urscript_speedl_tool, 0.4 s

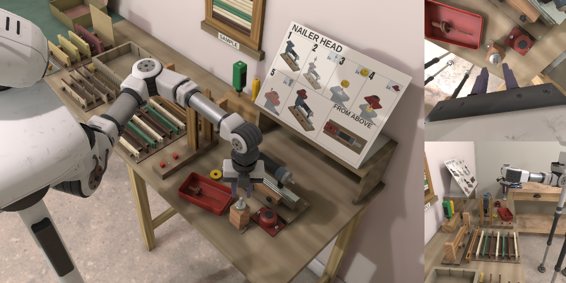R 89 949 741, 0 100 -1, 100 0 -3, 32. Base. Camera 1110, 0 70 71, 100 0 0

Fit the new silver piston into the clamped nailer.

speedl(in_tool([0.004, 0.002, 0.022, 0.00, 0.00, 0.00]), a=5)
rq_move(181)
set_base([0.000, 0.000, 0.000])
